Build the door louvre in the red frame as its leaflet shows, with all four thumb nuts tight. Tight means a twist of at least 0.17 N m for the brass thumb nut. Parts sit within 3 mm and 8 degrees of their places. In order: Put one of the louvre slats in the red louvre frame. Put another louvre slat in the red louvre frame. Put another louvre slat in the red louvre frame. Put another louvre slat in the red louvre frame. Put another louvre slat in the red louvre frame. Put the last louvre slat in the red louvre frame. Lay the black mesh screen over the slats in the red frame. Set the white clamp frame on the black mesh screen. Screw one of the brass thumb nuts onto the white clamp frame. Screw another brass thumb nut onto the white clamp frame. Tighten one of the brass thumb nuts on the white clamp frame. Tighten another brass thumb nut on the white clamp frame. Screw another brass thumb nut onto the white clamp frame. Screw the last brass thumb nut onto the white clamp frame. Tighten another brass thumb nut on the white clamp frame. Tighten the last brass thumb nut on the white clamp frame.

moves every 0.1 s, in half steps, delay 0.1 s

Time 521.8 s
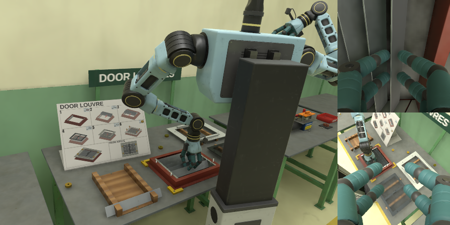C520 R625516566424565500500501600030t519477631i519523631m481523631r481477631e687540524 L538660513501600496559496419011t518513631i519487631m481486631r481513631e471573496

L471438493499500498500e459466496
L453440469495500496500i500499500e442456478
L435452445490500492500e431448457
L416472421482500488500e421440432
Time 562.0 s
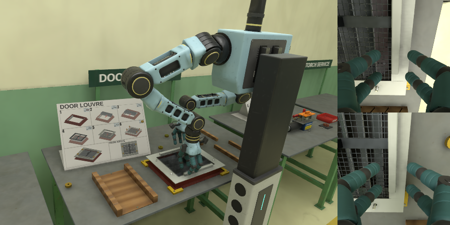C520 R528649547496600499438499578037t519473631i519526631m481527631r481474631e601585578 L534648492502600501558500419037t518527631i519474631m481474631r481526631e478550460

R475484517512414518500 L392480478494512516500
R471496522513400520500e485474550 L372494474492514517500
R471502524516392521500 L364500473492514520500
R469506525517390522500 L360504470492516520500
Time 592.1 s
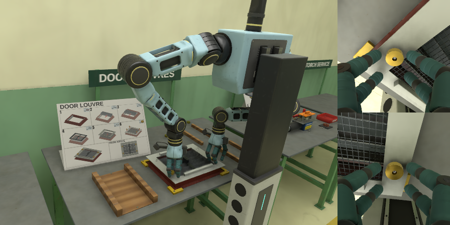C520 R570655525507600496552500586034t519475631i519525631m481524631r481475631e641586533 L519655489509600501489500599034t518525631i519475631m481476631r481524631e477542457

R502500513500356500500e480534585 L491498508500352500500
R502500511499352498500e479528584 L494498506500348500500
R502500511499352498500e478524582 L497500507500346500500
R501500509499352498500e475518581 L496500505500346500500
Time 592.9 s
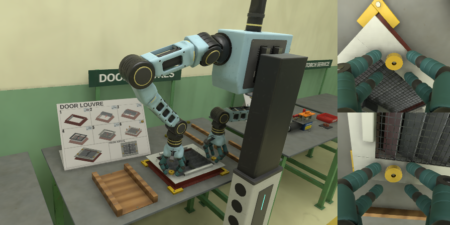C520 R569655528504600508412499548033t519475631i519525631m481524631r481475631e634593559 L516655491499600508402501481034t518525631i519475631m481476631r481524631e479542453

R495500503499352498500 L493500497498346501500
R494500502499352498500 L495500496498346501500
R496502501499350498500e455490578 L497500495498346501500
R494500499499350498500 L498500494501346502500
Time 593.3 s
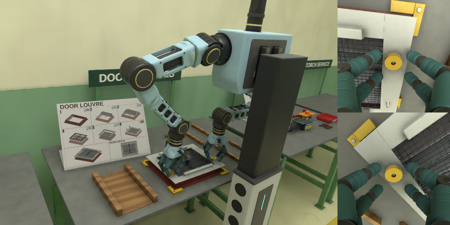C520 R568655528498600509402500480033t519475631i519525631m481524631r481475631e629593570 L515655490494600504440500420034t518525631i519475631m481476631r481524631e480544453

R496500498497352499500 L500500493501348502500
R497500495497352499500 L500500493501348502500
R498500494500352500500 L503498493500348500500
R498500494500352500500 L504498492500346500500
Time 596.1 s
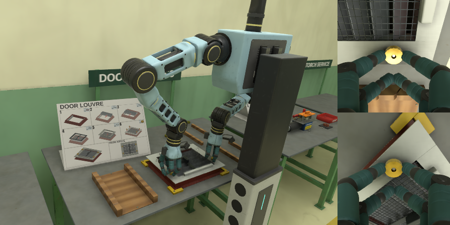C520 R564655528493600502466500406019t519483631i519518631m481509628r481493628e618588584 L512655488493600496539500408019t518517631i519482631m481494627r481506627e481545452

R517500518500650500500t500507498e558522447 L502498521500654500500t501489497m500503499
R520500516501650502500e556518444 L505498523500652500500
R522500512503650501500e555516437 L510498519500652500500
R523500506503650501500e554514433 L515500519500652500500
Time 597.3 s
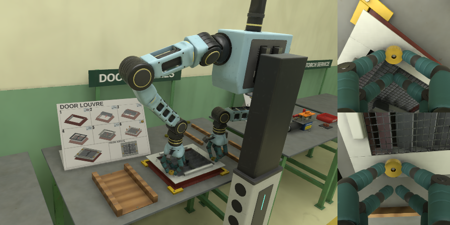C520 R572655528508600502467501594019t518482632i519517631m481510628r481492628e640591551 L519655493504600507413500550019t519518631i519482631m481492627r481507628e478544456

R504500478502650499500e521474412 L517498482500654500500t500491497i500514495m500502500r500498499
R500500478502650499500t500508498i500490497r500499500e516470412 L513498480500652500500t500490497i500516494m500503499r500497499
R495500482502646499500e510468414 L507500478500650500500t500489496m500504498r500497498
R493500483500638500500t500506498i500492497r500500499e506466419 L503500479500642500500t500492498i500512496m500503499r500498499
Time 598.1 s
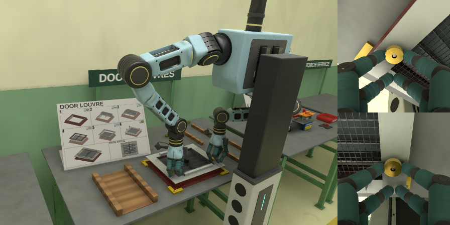C520 R571655523505600492584500554022t518480632i519518631m481510628r481491628e643583528 L521655488508600498532500595024t519520631i519481632m481491628r481508628e476543459

Rt500493499i500509500m500511502r500488502 Lt500507499i500493499m500488502r500513502
Rt500496500i500509500m500511502r500488502 Li500495499m500488502r500513502
Rt500499500i500504500r500490502 L501500502500502500500t500501500i500498500m500490502r500511502
Ri500499500m500505501 L501500502
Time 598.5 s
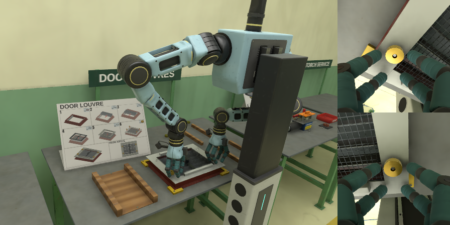C520 R571655522504600492586500551036t518475631i519527631m481522630r481479630e643583527 L521655488508600497535500594035t519526631i519475631m481479630r481521630e476543459

Ri500498500m500503501r500496501 Lm500496501r500504501
hold
R501500502500496500500 L501500502500496500500
R500498507501478502500 L499498506500476500500
R499498513501450502500 L494498509500450500500
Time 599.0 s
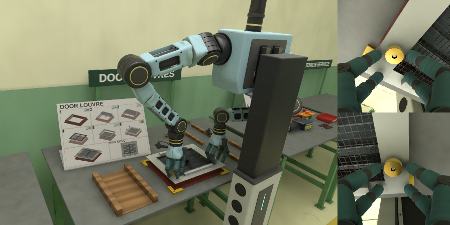C520 R571655523505600492585500553034t518475631i519525631m481524631r481476631e643583528 L520655488508600497533500594033t519525631i519475631m481476631r481524631e476543459

R498498518500414500500 L489496512500412500500
R496498519500382500500e482536570 L486496512500380500500
R498498518500362500500e480538583 L488498511500360500500
R500498514500352500500e479534588 L492498510500350500500
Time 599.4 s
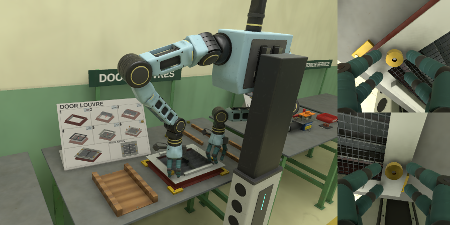C520 R570655525507600496554500584034t518475631i519525631m481524631r481476631e641588537 L519655489509600501488500599033t519525631i519475631m481476631r481524631e477542456

R502500511500348500500e477528585 L496498508500348500500
R502500511500348500500e474522584 L497498507500346500500
R499500510499348498500e473518583 L496498505498346501500
R499500510499348498500e470514582 L495500503498346501500
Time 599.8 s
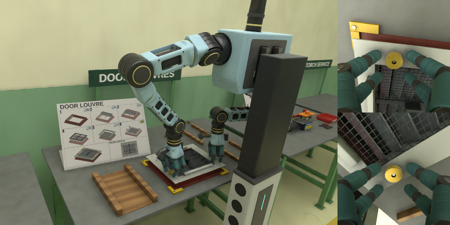C520 R570655527507600503475499597033t518475631i519525631m481524631r481476631e637592550 L518655491505600507419500559033t519525631i519475631m481476631r481524631e478542454

R498500508499348498500e468510581 L495500503500346500500
R497500507499348498500 L494500502501346502500
R496500505499348498500 L494498499501344502500
R495500503499348498500 L495498496500344500500
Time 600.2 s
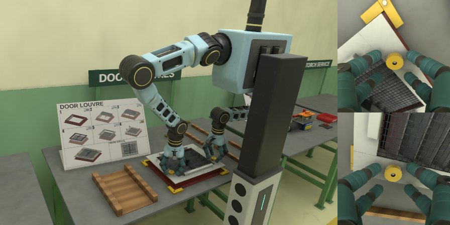C520 R569655528503600508407500537033t518475631i519525631m481524631r481476631e633593563 L516655491498600508405500469033t519525631i519475631m481476631r481524631e479543453

R494502502499348498500 L497498495500344500500
R493502500498348501500e454488579 L497500495500346500500
R491502501497348499500 L493500493500346500500
R487500502497348499500 L489500491500346500500
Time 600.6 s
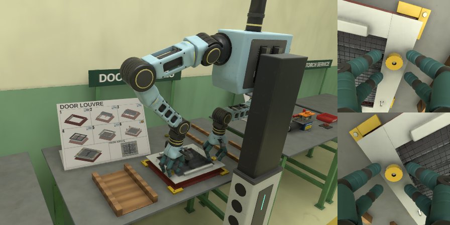C520 R567655528496600508410500456033t518475631i519525631m481524631r481476631e626592575 L515655490493600503460500408033t519525631i519475631m481476631r481524631e480545453

R484502501499350498500 L487502487498350501500
R482502498500358500500 L487502484498358501500
R485500496500384500500 L494502484498384501500
R493500493500416500500 L499500488500414500500
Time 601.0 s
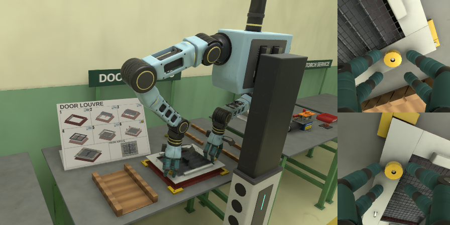C520 R564655528492600503466500406033t518475631i519525631m481524631r481476631e617588584 L513655488493600497535499406033t519525631i519475631m481476631r481524631e481545452

R498500494500450500500 L503498493501448502500
hold
R502498499
hold
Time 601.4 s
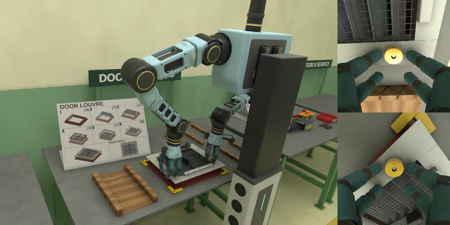C520 R564655527492600501487500401033t518475631i519525631m481524631r481476631e615587586 L513655487493600495556500417033t519525631i519475631m481476631r481524631e481545452

hold
hold
L500500500
Lt500494500i500507500m500505500r500495500
Lt500497500i500504499m500503500r500497500
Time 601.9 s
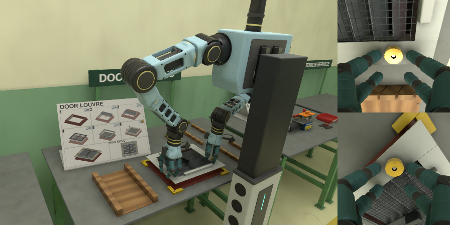C520 R564655527492600501487500401033t518475631i519525631m481524631r481476631e614587586 L513655487493600495556500417027t519522631i519478631m481478631r481522631e481545452

Lt500490497i500516495m500515496r500485496
Lt500495500i500505500m500504500r500496500
Lt500499501i500498501m500503501r500497501
Lt500502501m500501502r500499502
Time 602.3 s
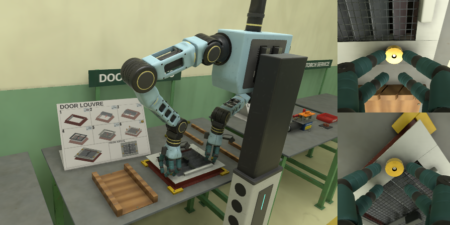C520 R564655527492600501487500401033t518475631i519525631m481524631r481476631e614587586 L513655487493600495556500417023t519519631i519481631m481484630r481516631e481545452

Lt500497499i500505499m500502500r500498500
Lt500487495i500520492m500516493r500484493
Lt500478490i500532484m500527485r500472484
Lt500477489i500534481m500527483r500473483
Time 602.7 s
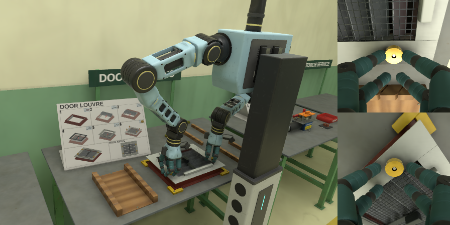C520 R564655527492600501487500401033t518475631i519525631m481524631r481476631e614587586 L513655487493600495556500417018t519517630i519483631m481494627r481505627e481545452

L503500501500504500500t500478490i500532483m500519488r500481488
L499500503500524500500t500480491i500531484m500518489r500482489
L498500508500552500500i500530484m500517490r500483490
L497500514500590500500t500481492i500530485
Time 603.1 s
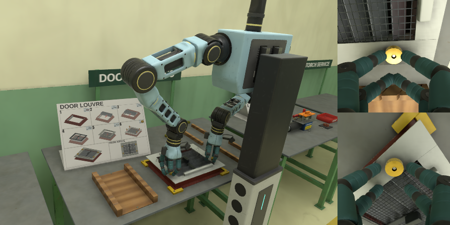C520 R564655527492600501487500401033t518475631i519525631m481524631r481476631e614587586 L512655487493600496547500412017t519517630i519483631m481495627r481505627e481545452

L498500518500624500500i500529485m500517491e492498510
L502500521500646500500
L505500523500656500500
L510500522500658500500m500516491r500484491
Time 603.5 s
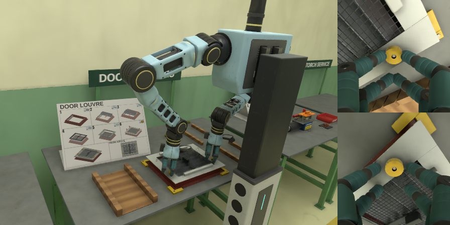C520 R564655527492600501487500401033t518475631i519525631m481524631r481476631e614587586 L512655490492600502478500403017t519517630i519483631m481495627r481505627e480544453

L515500519500658500500
L517500515500654500500
L519500511500648500500t500482493i500528486
L520500508500638500500m500515491r500484491
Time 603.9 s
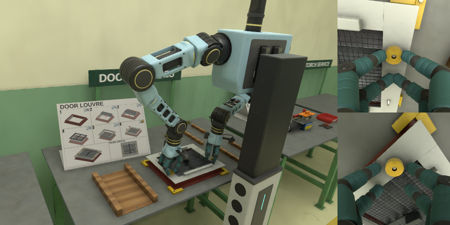C520 R564655527492600501487500401033t518475631i519525631m481524631r481476631e614587586 L515655494497600507408500460018t519517630i519483631m481495627r481505627e479544454

L519500504500628500500
L519500499501616502500r500485491
L518500498501606502500
L515500497500594500500
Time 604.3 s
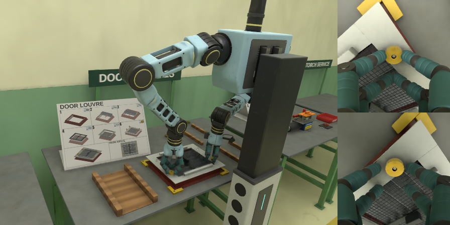C520 R564655527492600501487500401033t518475631i519525631m481524631r481476631e614587586 L517655494501600508401500515018t519517630i519483631m481495627r481505627e479544455

L514500496500584500500e492498510
L511500495500574500500
L509500496500564500500
L508500497500552500500
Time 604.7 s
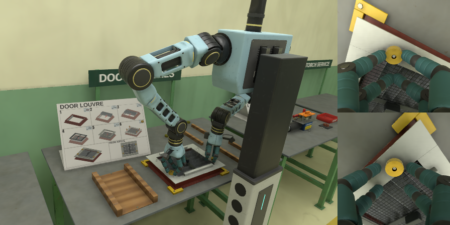C520 R564655527492600501487500401033t518475631i519525631m481524631r481476631e614587586 L518655493504600506416500555017t519517630i519483631m481495627r481505627e478544456

L509500499502542499500
L508500502502530499500t499484493i500527487m500514492r500486492
L508500502502520499500t499484494i501526488m500513493r500487493
L508500502500512500500
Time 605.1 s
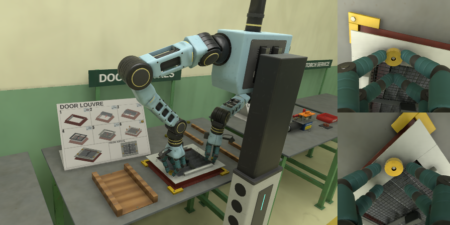C520 R564655527492600501487500401033t518475631i519525631m481524631r481476631e615587586 L519655492506600506428500570017t520516630i519483631m481495627r481505627e478544456

L507500503t499484494i501525488
Li501525488m500512493
Lt499485494i501525488m500512494r500488494
hold
hold
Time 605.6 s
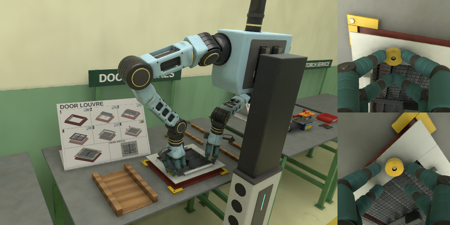C520 R564655527492600501487500401033t518475631i519525631m481524631r481476631e615587586 L519655492506600505430500572017t520516630i519483631m481494627r481506627e477544456

L507500500502514499500i501524489
L509500499502530499500i501524489m500511494
L509500496502550499500i501524489
L508500494500560500500i501524489
L507500493500556500500i502524489
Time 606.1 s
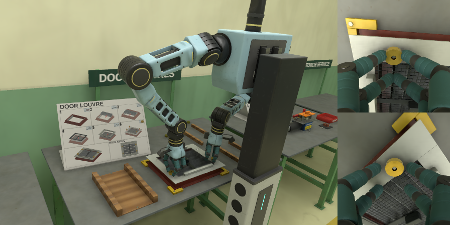C520 R564655527492600501487500401033t518475631i519525631m481524631r481476631e615587586 L520655492507600505443500582017t519516630i519483631m481494627r481505627e477544457

L506500494500544500500t499486495i502524489r500489494
Li502524489
Li502524489
L503500501500506500500i502524489
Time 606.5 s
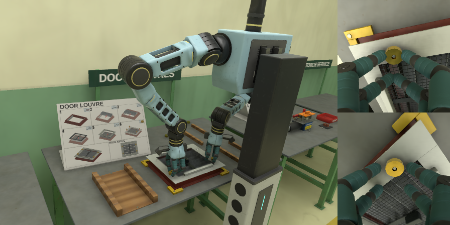C520 R564655527492600501487500401033t518475631i519525631m481524631r481476631e614587586 L520655491508600503463500593018t520517631i519483631m481494627r481506627e477544457

Li502524489
Li502524489
Li502524489
Lt499489496i502518492m500508496r500492496
R502500499 Lt500496499i501506498m500503499r500497499
R503500498t500506500i500494500m500494500r500506500 Lt500501500i500499500m500499500r500501500
Rt500504499i500497499m500497499r500503499 Lt500503500i500497500m500497500r500503500
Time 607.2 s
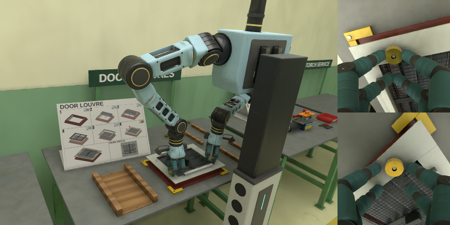C520 R564655527492600501487500401031t518477631i519524631m481523631r481477631e614587586 L520655491508600503464500593020t520517631i519481631m481493628r481507628e477544457

Rt500510497i500484495m500484495r500516495 L502500499t500505500i500496500m500495500r500505500
Rt500504500i500495500m500495500r500505500 Lt499508500i500493500m500488502r500513502
Ri500501501 Lt499505500i500493500m500487503r500513503
Rt500496501i500504501m500500502r500500502 Li500493500m500489502r500511502
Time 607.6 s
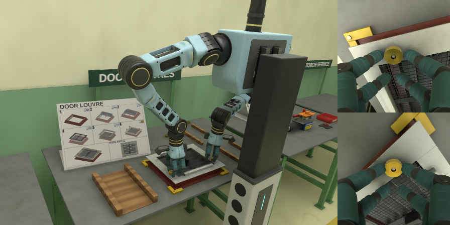C520 R564655527492600501487500401022t518481631i519519631m481515630r481485630e614587586 L520655491508600503465500594034t519525631i519475631m481482630r481518630e477544457

Rt500506498i500489496m500492497r500508497 Li500495500m500493502r500507502
Rt500516494i500474489m500477489r500523489 Lm500496501
Rt500524489i500464480m500468480r500532480 Lm500497501r500503501
Rm500476484r500524484 Li500501500
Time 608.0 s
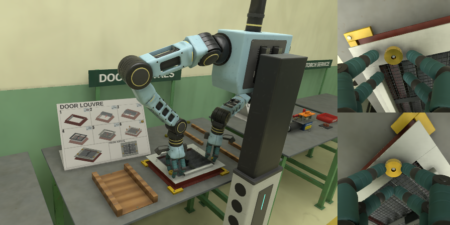C520 R564655527492600501487500401017t518483630i519516630m481505627r481495627e614587586 L520655491508600503465500594037t519525631i519472631m481476631r481524631e477544457

R503500501500504500500i500467482m500478486r500522486 Li500502500
R502500503500522500500t501521490i500468482m500479487r500521487 Li500503500
R504500507500546500500t501520491i500469483m500480488r500520488
R507500510500580500500i500469484e531512477
R510502515500610500500m500481488
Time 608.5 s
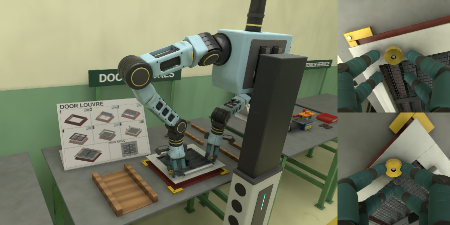C520 R564655527492600502473500404017t519483630i519516630m481505627r481495627e617588584 L520655491508600503465500594035t519525631i519474631m481476631r481524631e477544457

R514502514500630500500i500470484r500519488
R517502515500640500500
R519500511500642500500t500519492i500470485m500482489r500519489
R523500509500642500500
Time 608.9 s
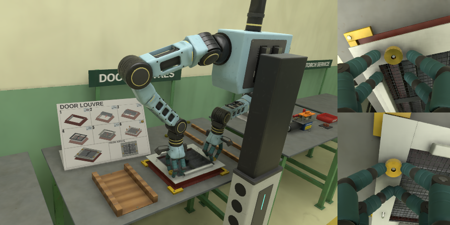C520 R566655530495600506419500442017t519484630i519516630m481505627r481495627e625591577 L520655491508600503465500594035t519525631i519474631m481476631r481524631e477544457

R522500504502638499500
R523500502502632499500i500471485r500518489e544508440
R522500497502622499500e537506444
R519500497503614501500t500518492m500482490r500518490e534502446
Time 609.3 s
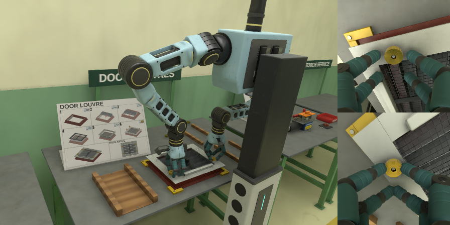C520 R569655530502600507402501520017t519483630i519516630m481505627r481495627e632593567 L520655491508600503465500594034t519525631i519474631m481476631r481524631e477544457

R517500493503604501500m500483490e530500447
R516500492502596499500
R514500493500586500500
R512500492500576500500t500518493i501472486r500517490
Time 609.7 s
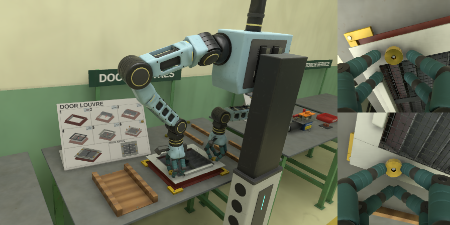C520 R571655530506600506422500563017t518484630i519516630m481505627r481495627e637593559 L520655491508600503465500594034t519525631i519474631m481476631r481524631e477544457

R510502493500566500500
R508500494500556500500
R508500494500546500500
R507500496500538500500t501517493i501473486m500484491r500516491
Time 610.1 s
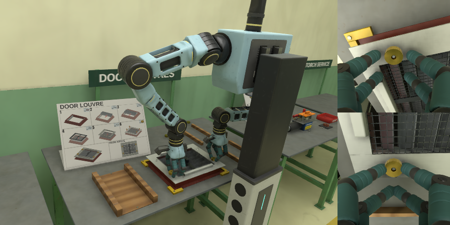C520 R572655528507600504449501586017t517483630i519517630m481505627r481495627e639592554 L520655491508600503465500594034t519525631i519474631m481476631r481524631e477544457

R505500497500528500500i501473487
R505500497500518500500t501516493m500485491r500515491
Ri500474487
R503500498500506500500
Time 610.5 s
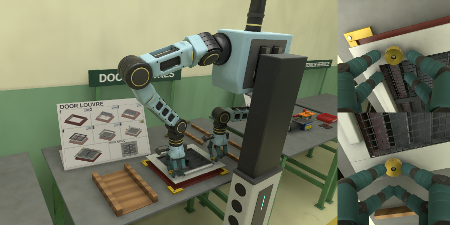C520 R572655528508600503462500593017t517483630i519517631m481505627r481495627e640591551 L520655491508600503465500594034t519525631i519475631m481476631r481524631e477544457

hold
Li500500501
hold
hold
R503502498500508500500
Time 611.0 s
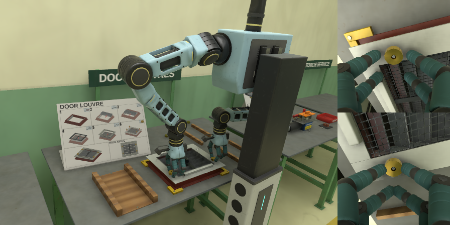C520 R572655528508600503463500593018t517483630i519517631m481505627r481495627e640591551 L520655491508600503465500594034t519525631i519475631m481476631r481524631e477544457

R503502498500516500500
R504500495500526500500
R504500495500532500500 Li500499500
R504500495500530500500
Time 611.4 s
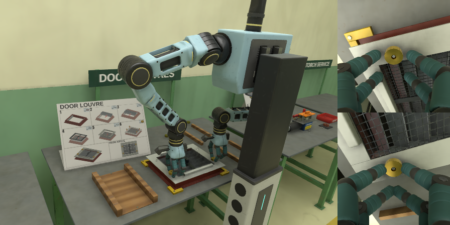C520 R573655528508600502471500596018t517483630i519517631m481505627r481495627e641591549 L520655491508600503465500594034t519525631i519475632m481476631r481524631e477544457

R504500495500524500500
R503500498
Ri499472486 Li500499500
R502500499500504500500
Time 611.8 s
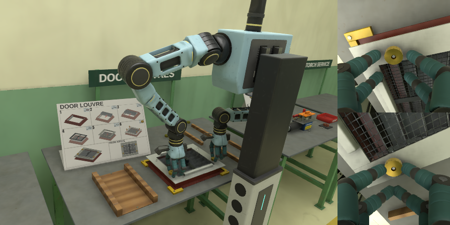C520 R573655527508600501482500598018t517483630i519517631m481505627r481495627e641591547 L520655491508600503465500594034t519525631i519474631m481476631r481524631e477544457

hold
hold
R501500497500510500500e498500501
R502500496500518500500
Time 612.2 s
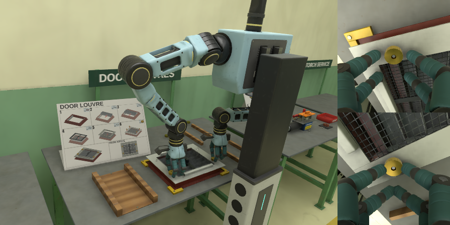C520 R573655527508600501484500599018t517483630i519517631m481505627r481495627e641591547 L520655491508600503465500594034t519525631i519474631m481476631r481524631e477544457

R502500496500528500500
R501500494500532500500
R497500495500530500500i499473486m500484491
R495500496500522500500i499473486r500516491
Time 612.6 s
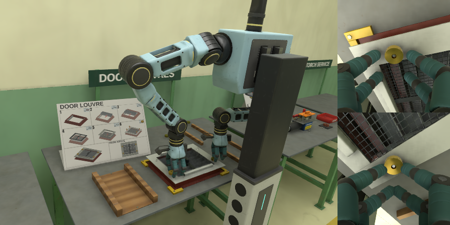C520 R574656526509600500498500600016t517484630i519516630m481505627r481495627e642590545 L521655491508600503465500594035t519525631i519474631m481476631r481524631e477544457

Ri498473486
Ri498473486 Li500500499
Rt502515494i498473486 Li500500499
Ri498473486 Li500501500
